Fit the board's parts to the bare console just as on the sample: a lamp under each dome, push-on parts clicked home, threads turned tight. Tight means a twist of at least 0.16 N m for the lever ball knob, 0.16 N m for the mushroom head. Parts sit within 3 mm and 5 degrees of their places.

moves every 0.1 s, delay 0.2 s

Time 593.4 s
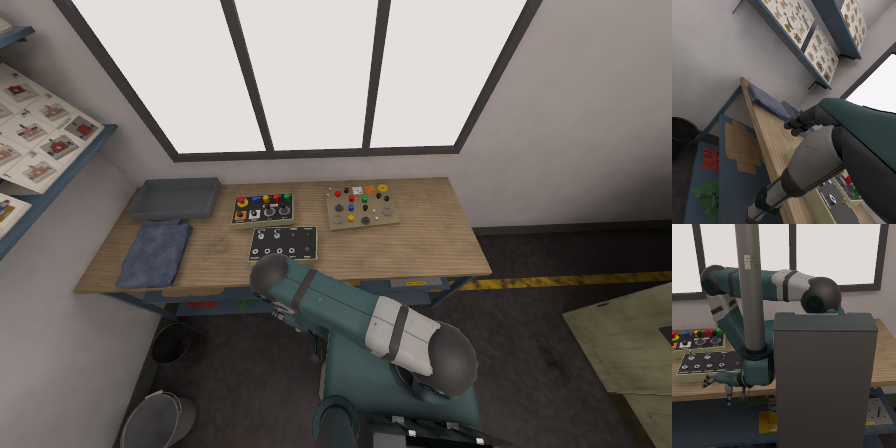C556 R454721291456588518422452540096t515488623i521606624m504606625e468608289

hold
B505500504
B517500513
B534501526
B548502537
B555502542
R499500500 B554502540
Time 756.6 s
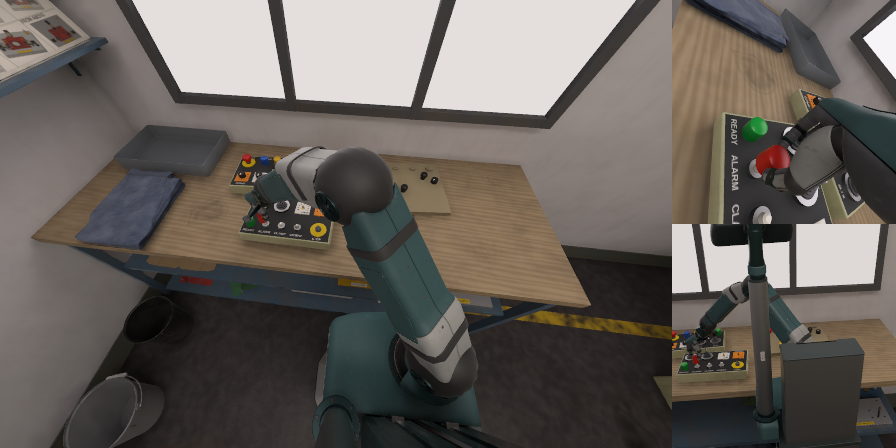C556 R434655365500600500432500573016t516524624i516565625m507544563e505549295

R500501500
R501507501
R501512502
R501513501
R500510501
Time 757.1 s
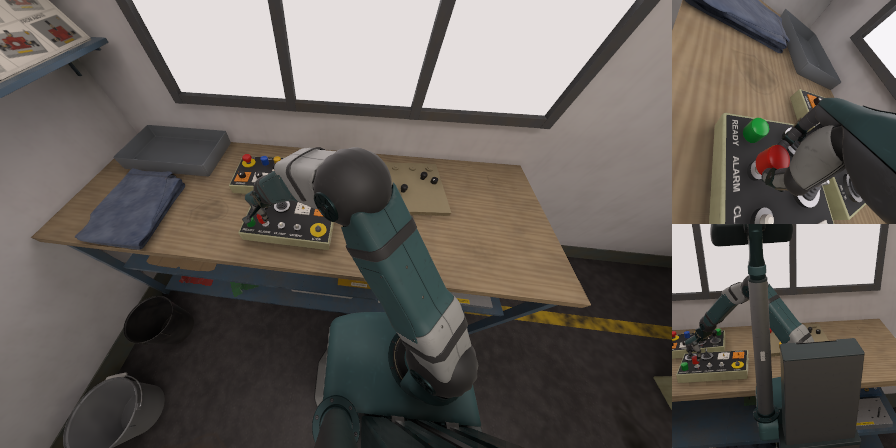C556 R434656365500600500432500573016t516524624i516565625m507544563e505549296

R501508500
R501508500
R500509500
R500509500
R500506500
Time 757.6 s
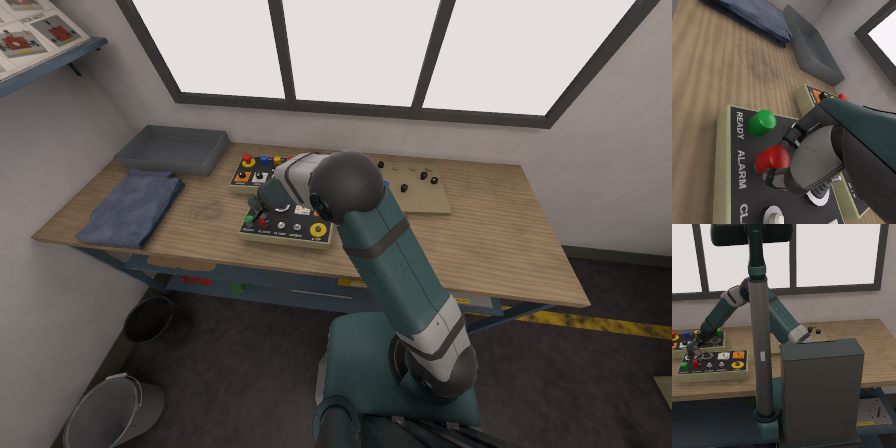C556 R434661365500600500432500573016t516524624i516565625m507544563e503552298

hold
hold
R500500500t502511498i501490497
R500499500t500504499i500496499
R500495500t500499500i500501500
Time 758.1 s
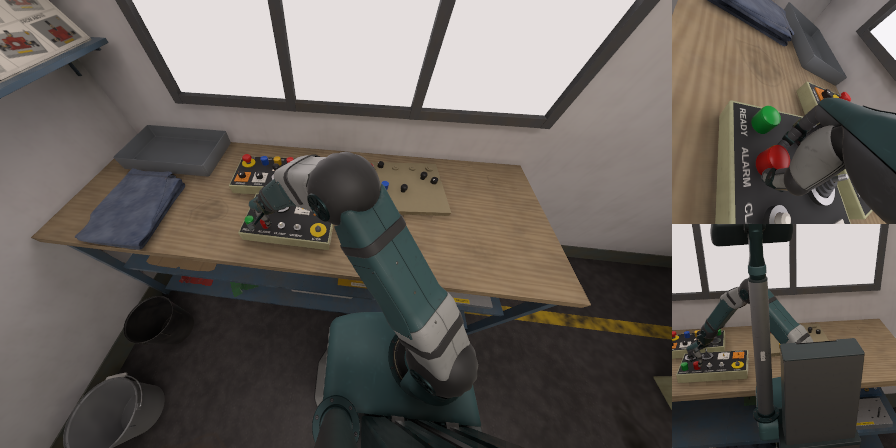C556 R434664365500600500432500573016t515523624i516565625m507544563e502553298

R500489500t500497500i501503500
R501484499t500496500i501504500
R501482497i500503500
R501487498t500499500i500504500m500499503
R500495499t500501500m500499506
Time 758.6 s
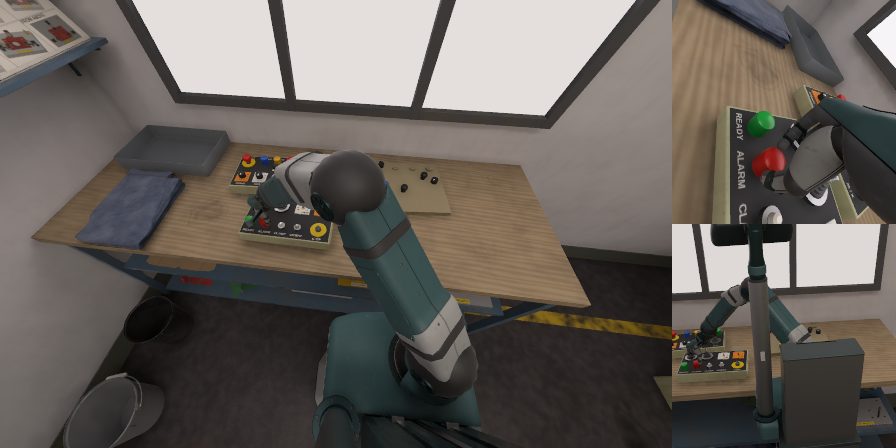C556 R435659365500600500432499573022t516520624i516569625m507544563e504551297

Ri500503500m500500507
Ri499501500m500500506
Rt499505500i499496500m500500506
R500500501
R500501503i500495500
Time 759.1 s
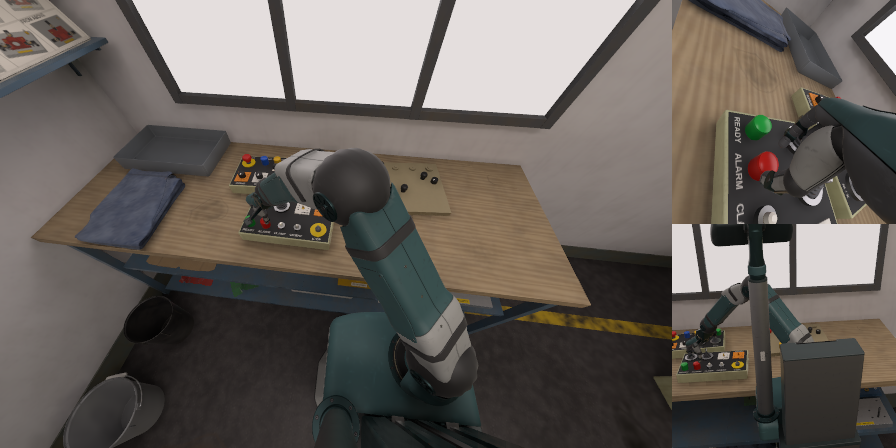C556 R434657365500600500432500573023t516520624i515573625m507544571e505549296

Rt500504500i500495500
R500501501i500495500
R500501500t500504500i500495500
R500501500t500504500i500495500
R500501500t500504500i500495500
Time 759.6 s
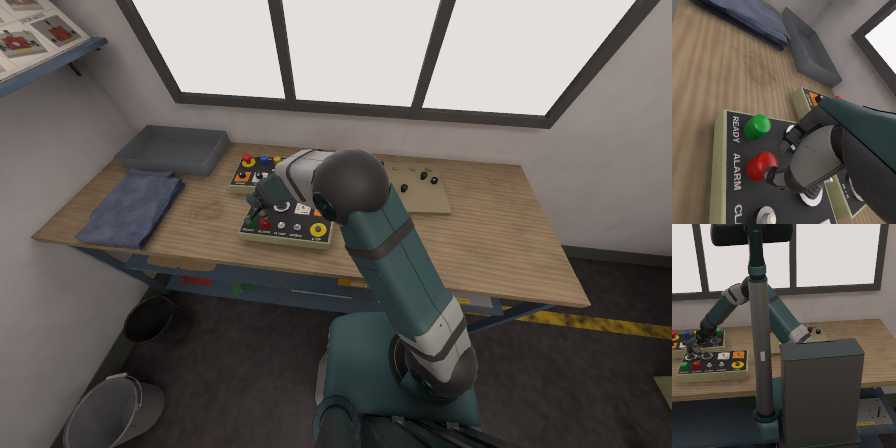C556 R434657365500600500432500573012t515527624i515564625m507543574e504550296

R500501500t500504500i500495500
R500502500t500504500i501495500
Rt500504500i501494500
R500502500t500504500i501494500
R500503500t500504500i501494500
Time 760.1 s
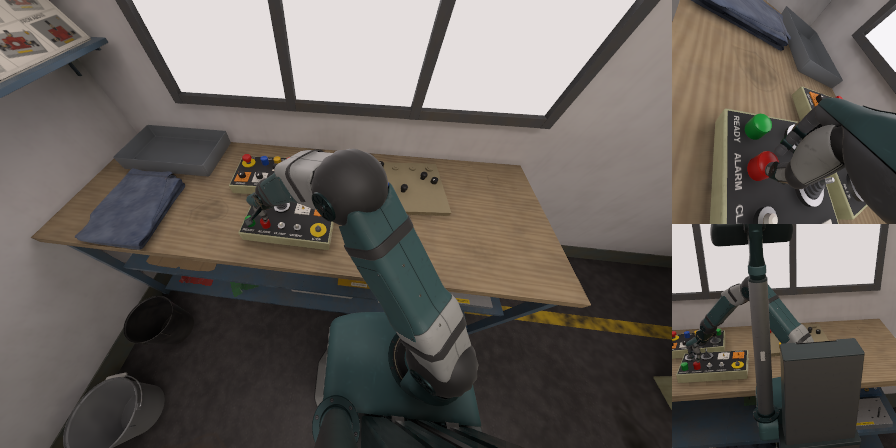C556 R434658365500600500432500573003t515532624i516558626m507543574e504550296

R500505500t500504500
R501507500t500504500
R501510500t500505500
R500513500t500506500
R500516500t500506500
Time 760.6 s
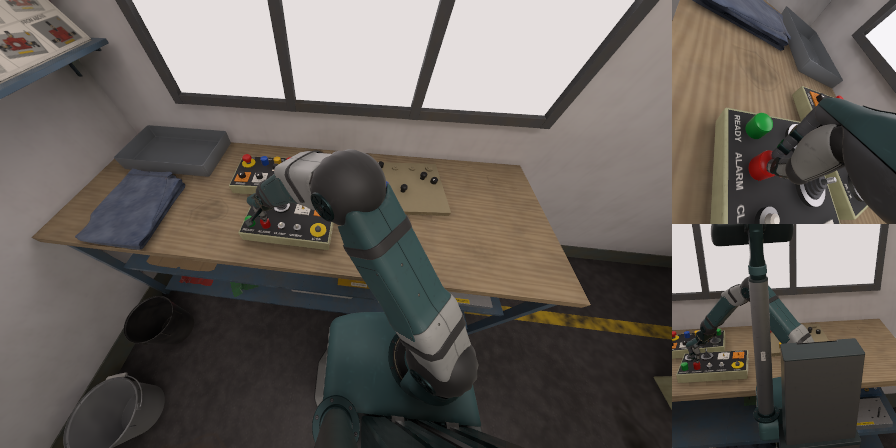C556 R434659366499600501432499573000t515537625i517552626m507543574e503551298

R500519500t501507498i501494498
R500520501t501510496i501491497m500500498
R501519501t502511496i501492497m500500497
R501512500t502514496i501491497m500500497
R501505500t502512497i501495498m500500497
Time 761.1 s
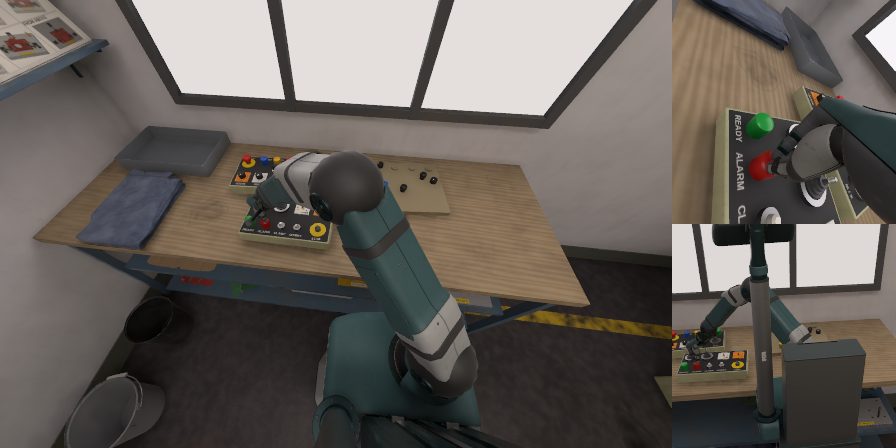C556 R433659366499600500432499573000t514535625i517549625m507544572e502551298

R500497502m500500497
R500491501t501510498i500499500m500500499
R500490501t501509498
Rt502507498i499500500m500500501
Rt502504499i500502500m500500503
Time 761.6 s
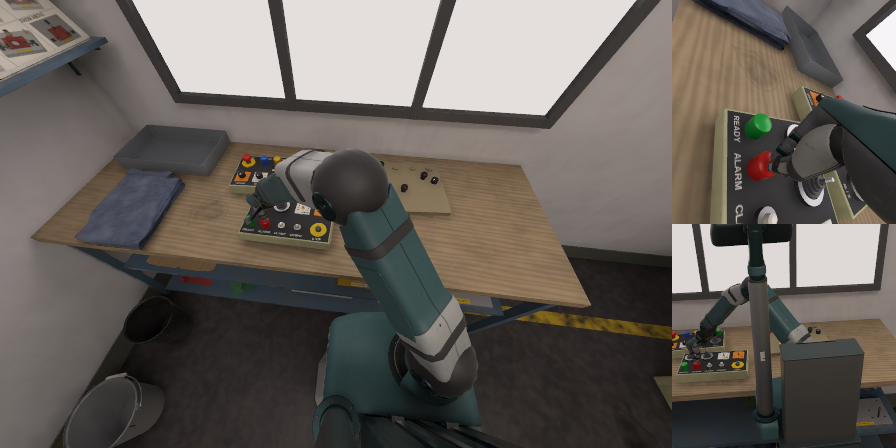C556 R434657365500600500432500573000t514538625i517548625m507544569e504550296

Rt501506499i500499500
Rt502508498i501496499
R505496501500501500500t501503499i500501500
R511491503500502500500t501488500i498516502m500500501
R523490507500504500500t501475500i498529501m499500502
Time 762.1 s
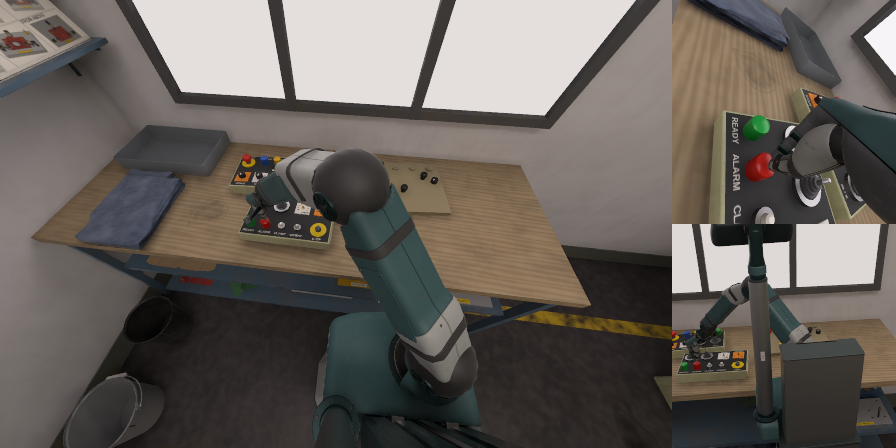C556 R435656365500600500432500573000t514539625i517550625m507544572e505549296

R535494510500506500500t501474499i498530500
R548498515500509500500i499521497
R557500517500510500500t500491499i500510498
R563501519500512500500
R564501520500512500500
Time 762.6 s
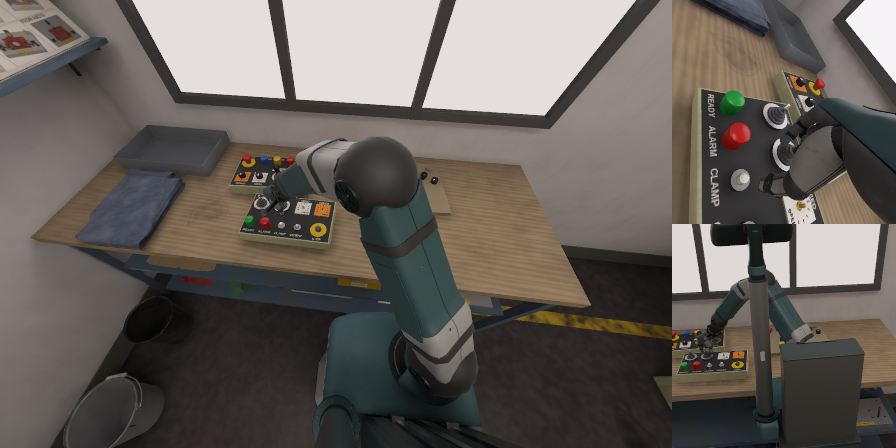C556 R454653371499600500442499581035t515512624i515582625m506543574e514544295

R565502520499513499500
R565502520499513499500
R565502521500513499500
R565502521501513500500
R566502520500513500500
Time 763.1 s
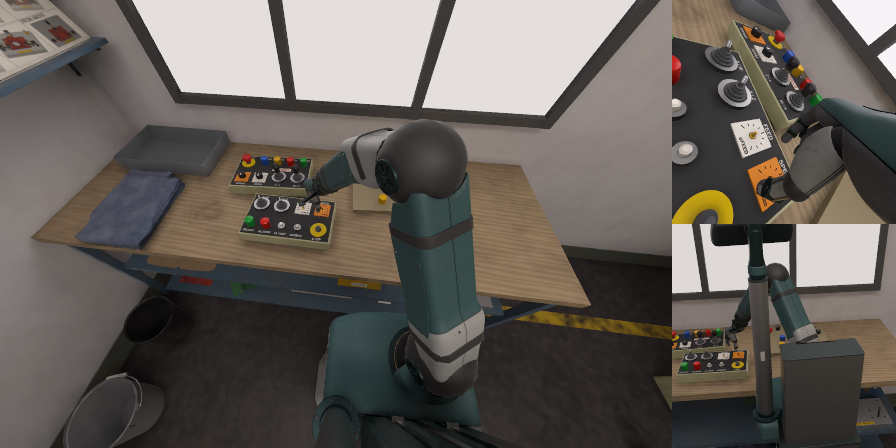C556 R486654380499600500461500592037t515510624i515582625m506544574e526540297

R566501520500513499500
R566502520500513499500
R566502520500514500500
R566502520500514500500
R566502520500513499500
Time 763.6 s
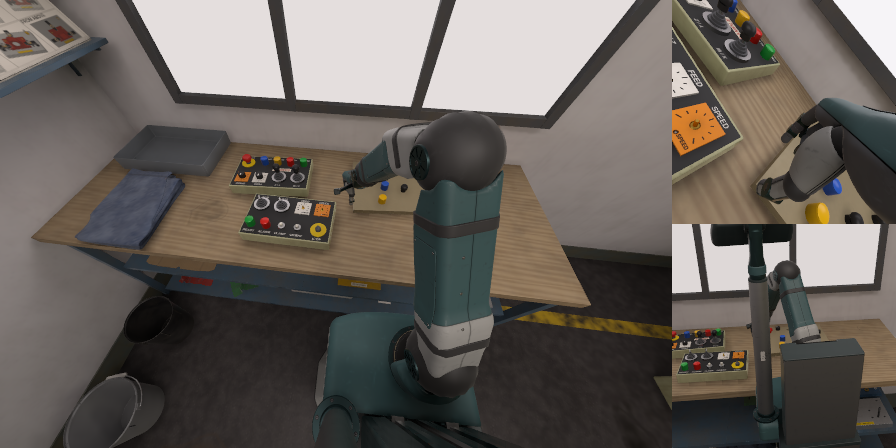C556 R519655390499600500485500599037t515510624i515582625m506544574e537540300

R560504518500511499500
R552506515500510499500
R538511510500507500500
R524515506501504500500
R512514503
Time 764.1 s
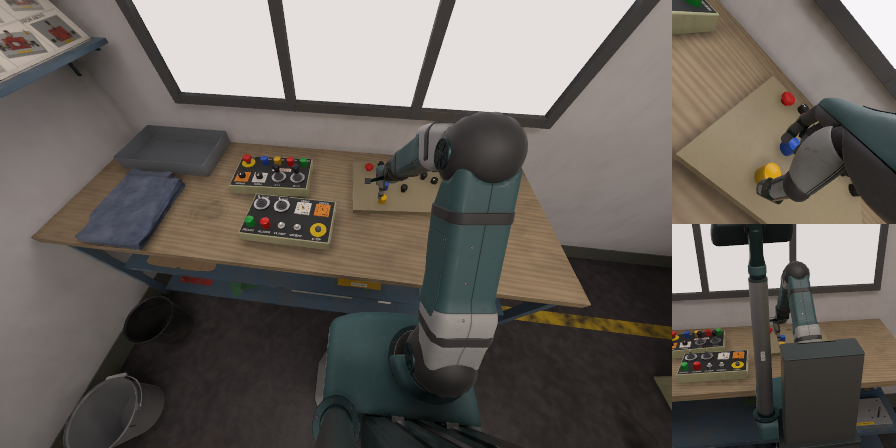C556 R544657398499600500503500600037t515510624i515582625m506544574e545543304

hold
R502501500500500500500
hold
hold
hold
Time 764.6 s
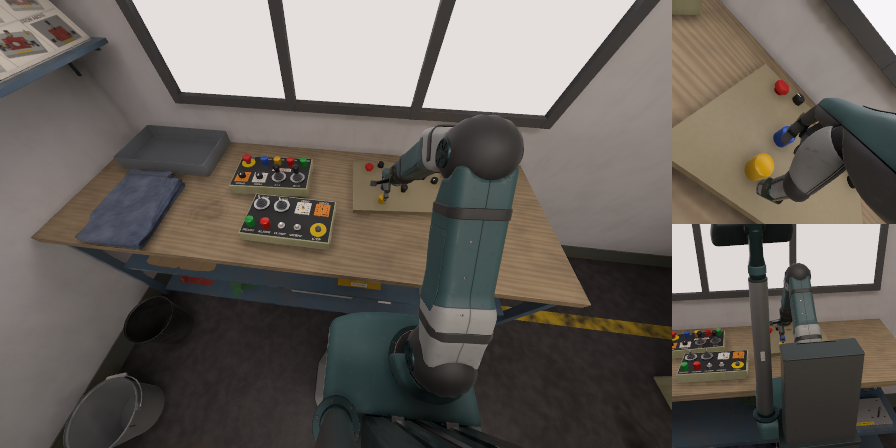C556 R549661399500600500506500600037t515510624i515582625m506544574e548546308

R500509500t500506500i500495500
R500519500
R500522501t500506500i500495500
R500519500t500504500i500495500
R500512500t500503500i500495500
R500507500t500503500i500495500
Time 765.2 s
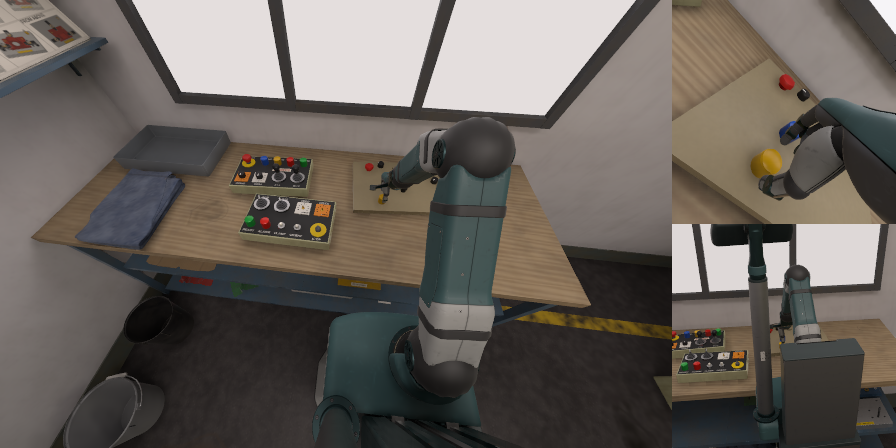C556 R549668399500600500505500600029t515516624i515577625m506544574e548550312

Rt500504500i500495500
Rt500504500i500495500
Rt500504500i500495500
Rt500504500i500495500
Rt500504500i500495500
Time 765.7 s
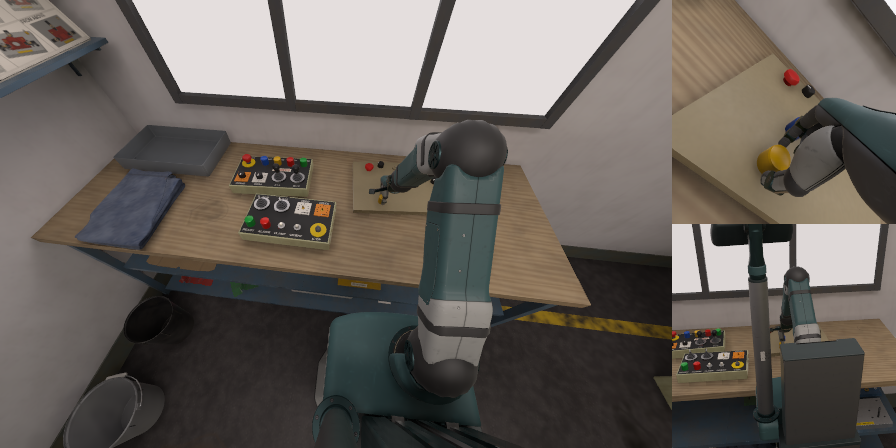C556 R549671399500600500505500600020t515521624i516570625m506543574e548551313

Rt500501500i500498500
Rt501507499i501493498m500500499
Rt501512497i501488496m501500497
Rt501514496i501487496
Rt501515496i501486496m500500497
Rm500500497
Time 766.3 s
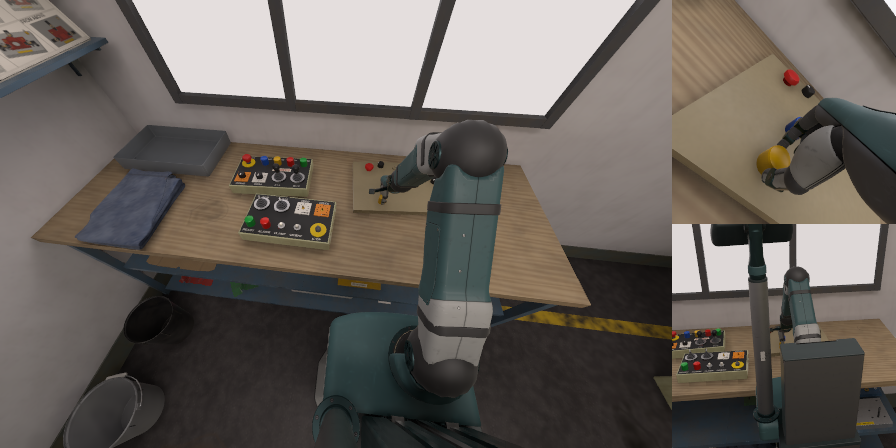C556 R549671399500600500505500600016t515524624i516566625m506544572e548551313

Rt500510498i501491498m500500497
R500498499t500506499i501494499m500500497
R496491498500499500500m500500497
R490484496500498500500m500500497
R477481491500495500500
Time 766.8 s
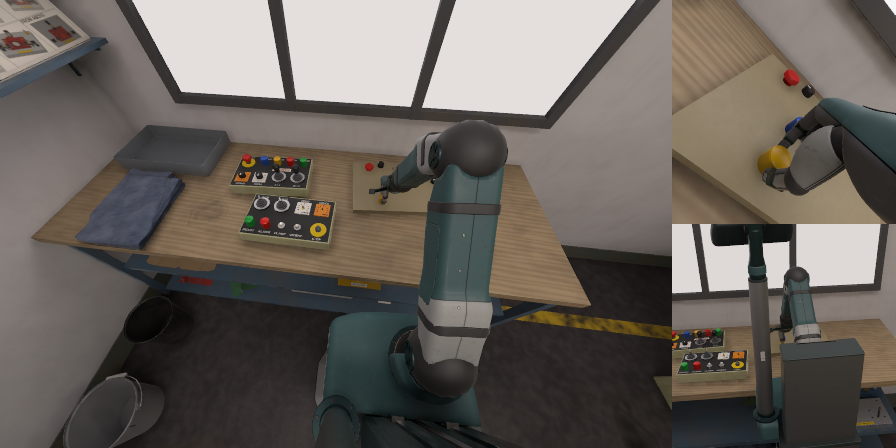C556 R549670399500600500505500600016t515524624i515567625m507544568e548550313

R463483486500493500500
R450485482500490500500
R440487478500488500500m500501499
R436487476499486500500t500508499i501492499
R434487476499486500500t500509498i501490498m500501499
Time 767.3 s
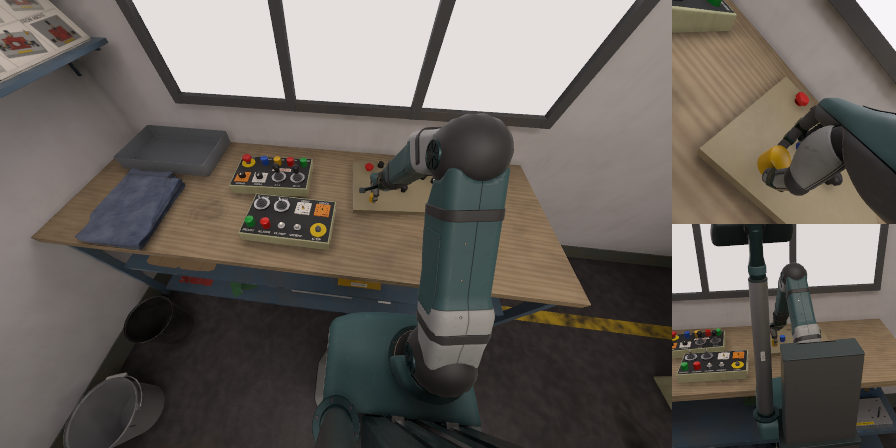C556 R535662394500600501495499600017t515524624i515567625m507544565e542544306

R433487476500486501500t501511498i502489497m500501499
R433488475500486501500t501512497i502488496
R433488475500486500500t501514497i502487496m500500499
R433487475499486500500i502486496
R432487475499486500500
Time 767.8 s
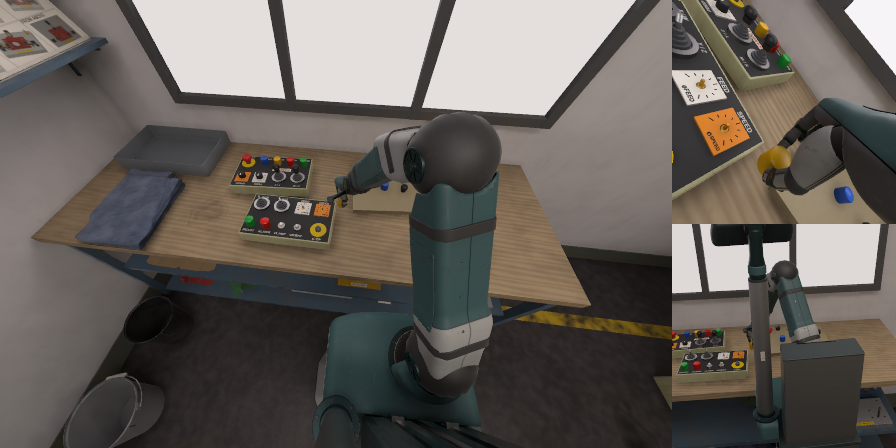C556 R499655381500600500468500595017t515524624i515566625m507545563e530539296

R433487475500486501500t501515497
R433488475500486501500
R434489475500487501500
R441497478500488500500
R451505481500490500500
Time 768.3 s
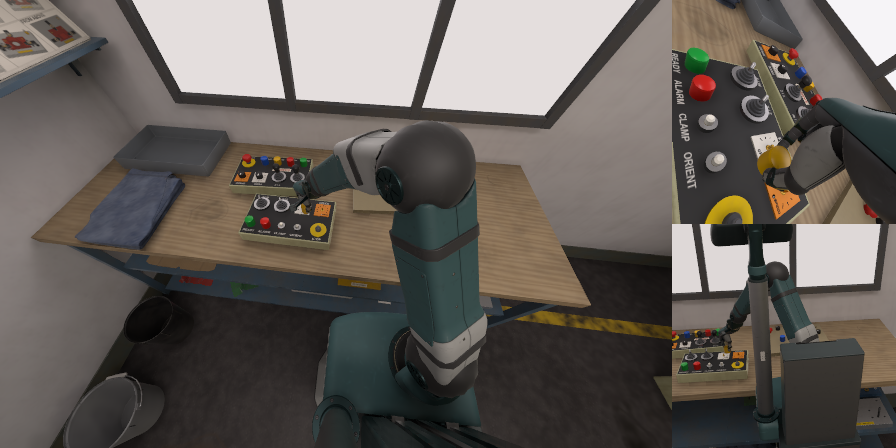C556 R470649370500600500448500585016t515524624i515566625m507545563e522538291

R469515488
R485520493500498501500t501512497i501489497
R495515497t501508498i501493498
Rt501506499i501494499
Rt500506499i501494499m500500501
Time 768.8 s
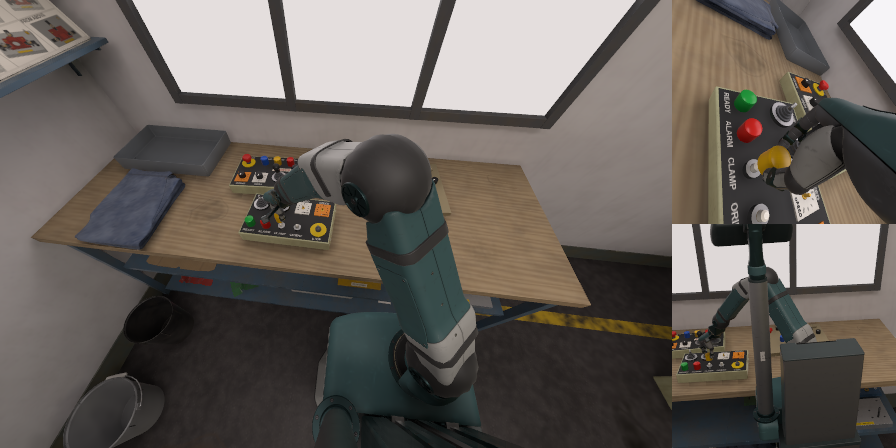C556 R449654362500600500436500577017t515524624i515566625m507545563e512543292

hold
R500501500
R500507500499501501500
R500513500499502501500
R500513501
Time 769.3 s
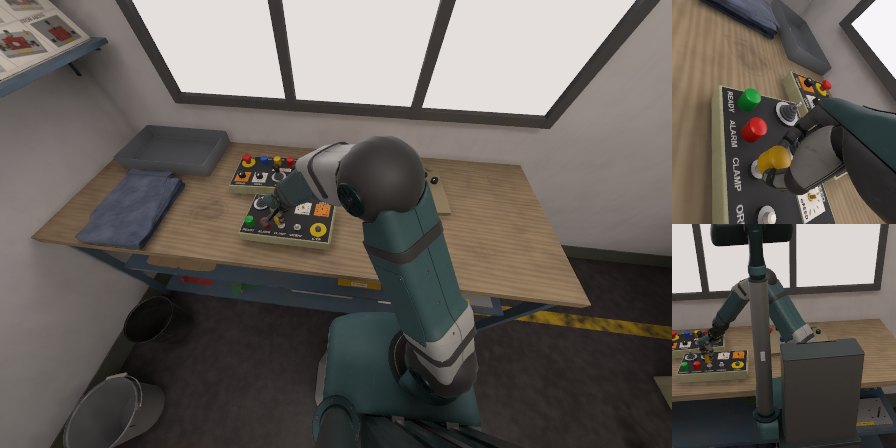C556 R449655362500600500436500577017t515524624i515567625m507545564e512543293

R500510501
R500508500
R500508500
R500509500
R501508500
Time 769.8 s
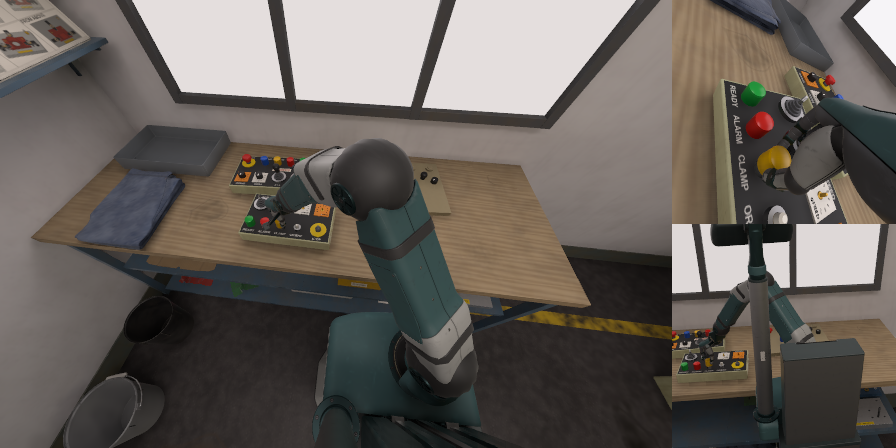C556 R449661362499600499438500578017t515524624i515567625m507545564e510546295

R501505500
R500502500
hold
hold
Rt501505499i500495499
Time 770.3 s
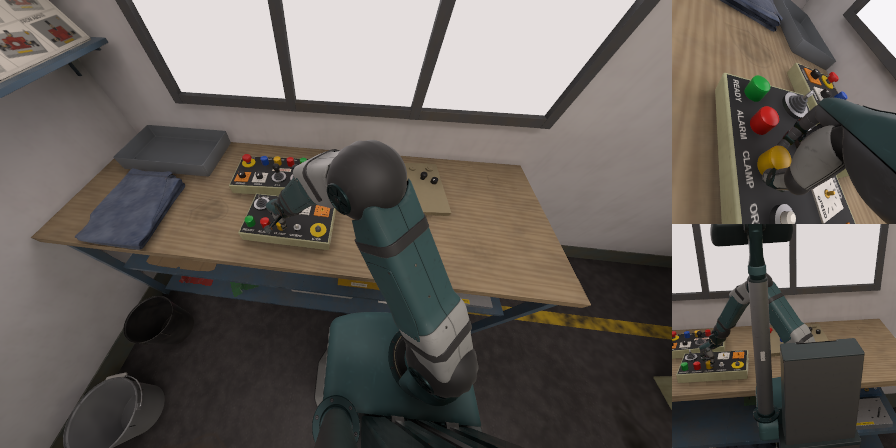C556 R449663363499600499438500578017t514524624i515567625m507545564e509547296

R500498500t500502500i500498500
R500494500t500499500i500501500
R500490500t500497500i500503500
R501485499500499500500t500496500i500504500
R502483499501498499500
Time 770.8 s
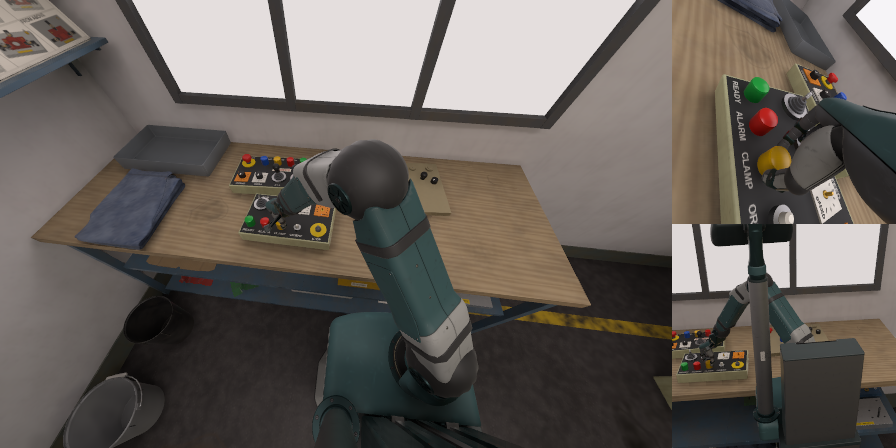C556 R449661362499600499438500578020t514522624i515569626m507545564e510546295

R502488499t500499500i500503500m500499504
Rt501500500m500500506
Rt501501500m500500506
Rm500500506
R500500500t500506500i500494500m500499505
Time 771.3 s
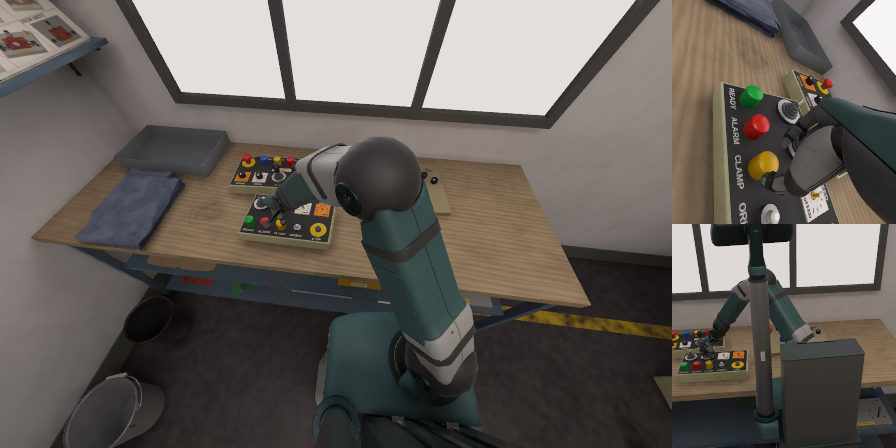C556 R449657362500600500436500577024t515520624i515573626m507545569e512543293

R500500502
R499501503t500505500i500494500
R500502502t500505500i500494500
R500502501t500504500i500494500
Rt500504500i500494500
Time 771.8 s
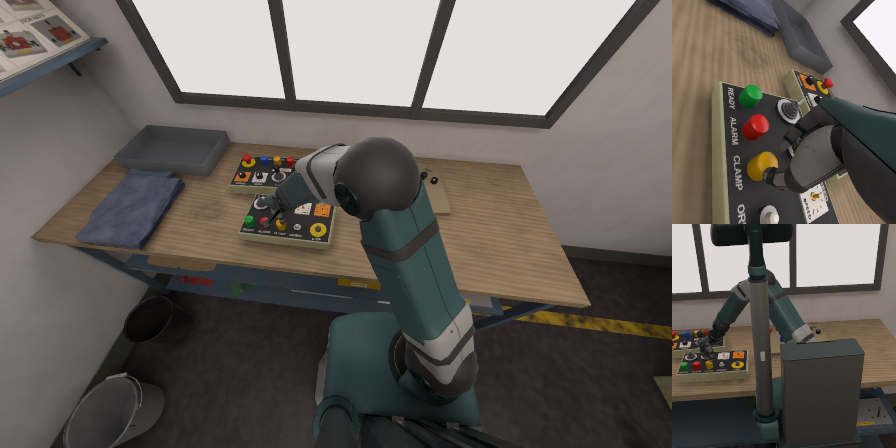C556 R449657363500600500436500577013t515526624i515566626m507543574e511544294

R500501500t500505500i501494500
R500501500i501494500
R500502500t500505500i501494500
R500502500t500505500i501494500
R500503500t500505500i501494500
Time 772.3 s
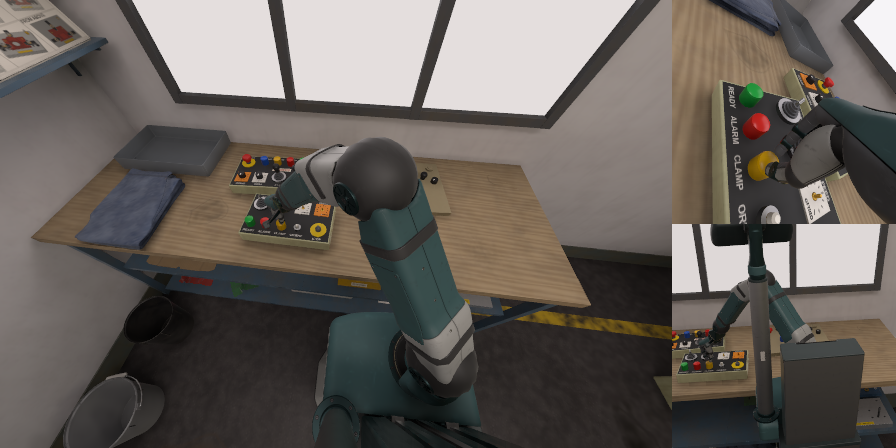C556 R449658363500600500436500577002t515533625i516557626m507543574e511544294

R500505500t500505500i500495499
R500507500t500505500
R500510500t500506500
R500513500t500504499i500499500
R500516501i500501500
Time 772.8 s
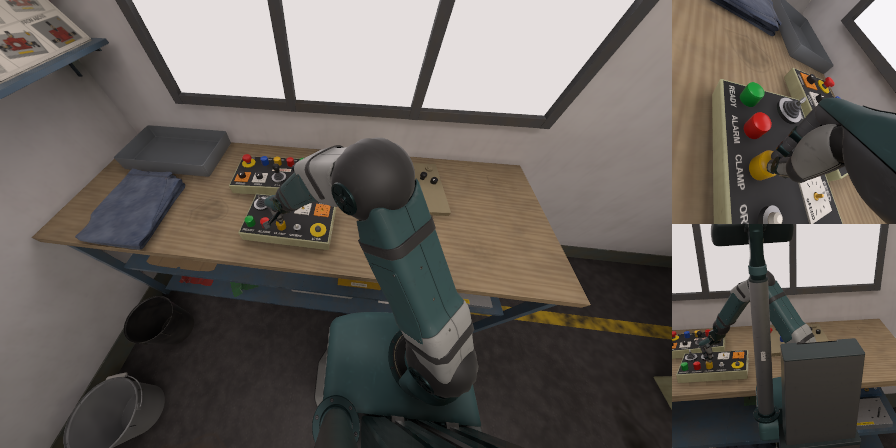C556 R449659363500600500436499577000t515537625i517549625m507543574e510545295

R500519501t502511497i502491497m500500498
R501520500t501512497i501494498m500500497
R501519500t501513496i501493497m500500497
R500513501t500505498i499501500m500500497
R500505501t501510497i500495498m500500499
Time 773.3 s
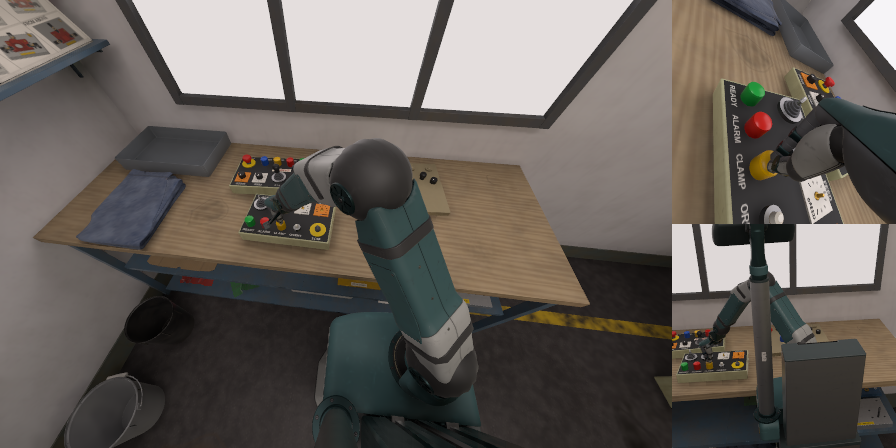C556 R448659364500600500436500577000t515538625i518548625m507544572e509546296

R500498501t502515495i502491496m500500497
R500491501t502516495i502490496m500500497
R500490501t502516495i502489496m500500497
Rm500500497
Rm500500497
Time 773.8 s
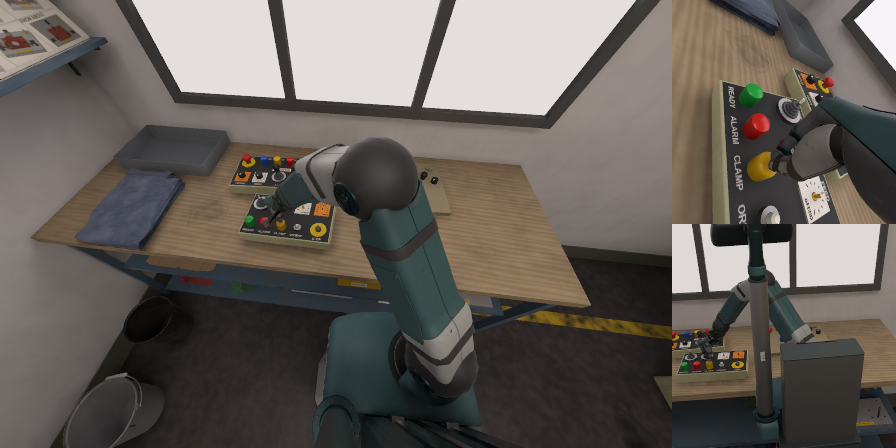C556 R449656363500600500436500577000t514540624i518549625m507544567e512544293

Rt502507498i500495498m500501498
Rt502504498i500498499m500500501
R505496502500501500500t502500500i499503501m500500502
R511491505500502500500t501487501i498517502m500499505
R521490511500505500500t501475501i498529501m500500506
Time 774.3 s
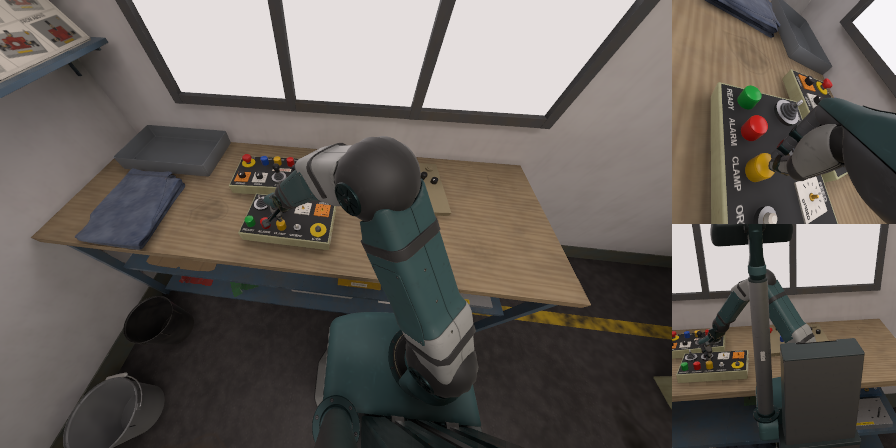C556 R450656363500600500437500577000t514539624i517551625m507544566e512543293

R532494517500507500500t500474500i498528499m499500506
R543498524500510500500t500482499m499500505
R552500528500512500500i500509498m500500502
R558501531500513500500m500500501
R560502532500513500500
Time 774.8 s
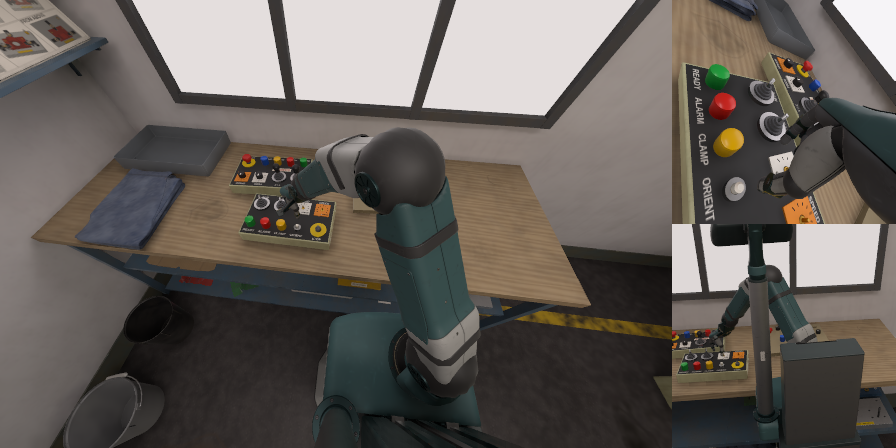C556 R464653371499600500446500584035t515513625i515581626m506543574e518541294

R560502532500513499500
R560502532500513499500
R560502532500513500500
R560502532500513500500
R560502532501512499500
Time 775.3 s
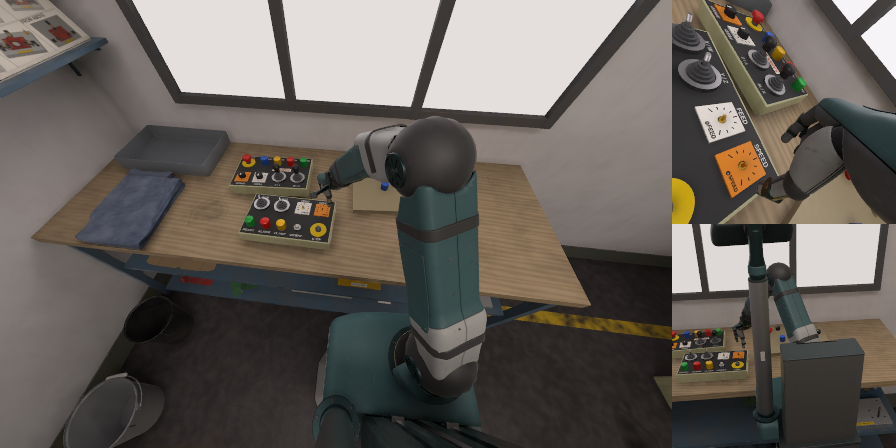C556 R497654388499600500470500595037t515511625i515583625m506543574e529542300

R560502531501512499500
R560501531500512500500
R560502531500512500500
R560502531500511499500
R560502531501510499500
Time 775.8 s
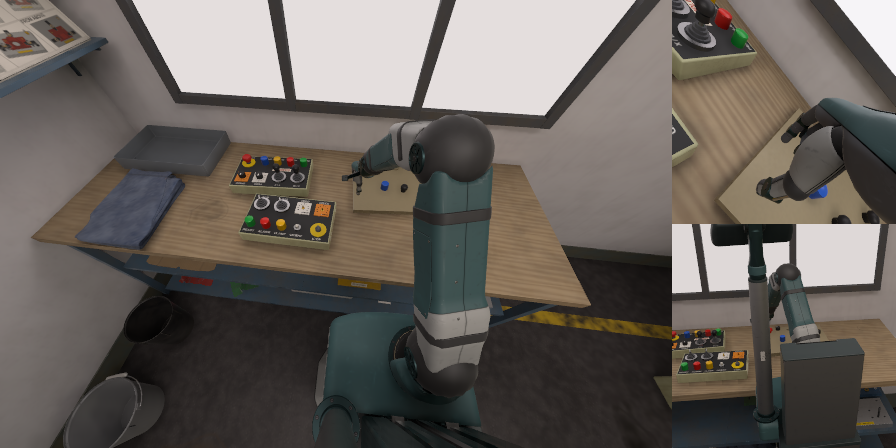C556 R526655404499600500491500600037t515511625i515583625m506543574e540546308

R555503528501509500500
R547506523500508500500
R534511516500506500500
R521516510
R511513505
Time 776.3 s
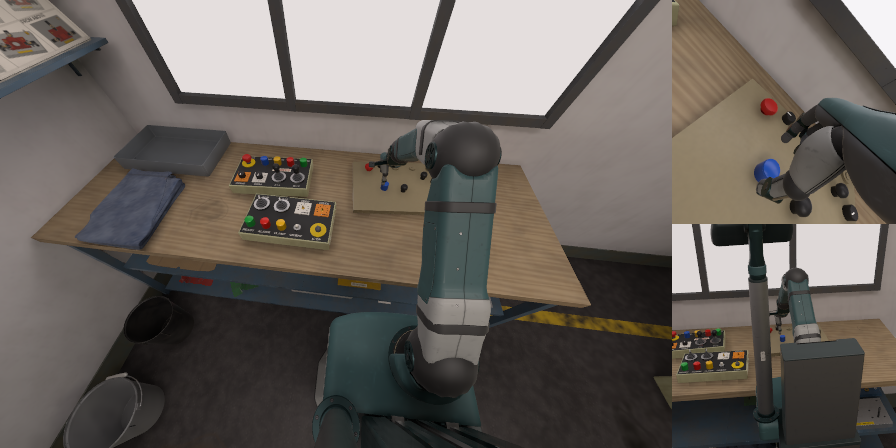C556 R551658417499600499507501600037t515511625i515583625m506543574e549554316

R504506502501500500500
hold
R500500499500500500500
hold
Rt500503500i500498500
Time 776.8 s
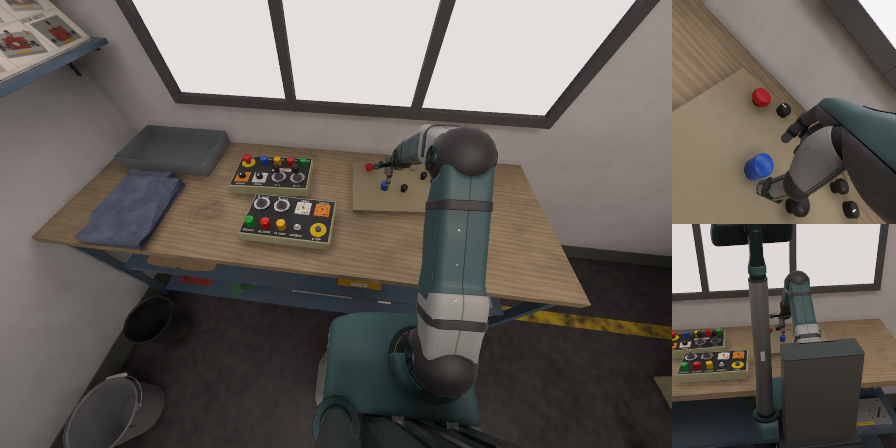C556 R554661418500600500508500600037t515511625i515583625m506543574e550556318

R500507500t500505500i500495500
R500516500t500505500i500495500
R500521500t500504500i500495500
R500520500t500504500i500495500
R500515500t500504500i500495500
R500508500t500504500i500495500
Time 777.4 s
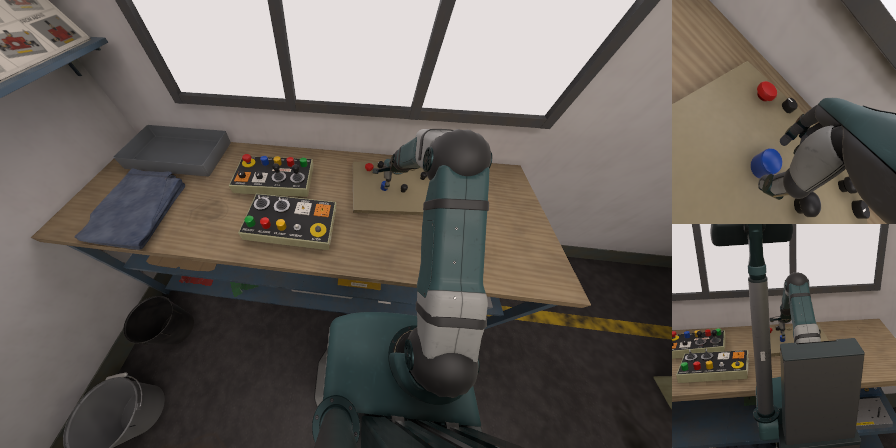C556 R554667418500600500508500600029t515516625i515577625m506543574e550559320

Rt500504500i500495500
R500501499t500505500i500495500
Rt500505500i500495500
Rt500505500i500495500
Rt500502500i500497500
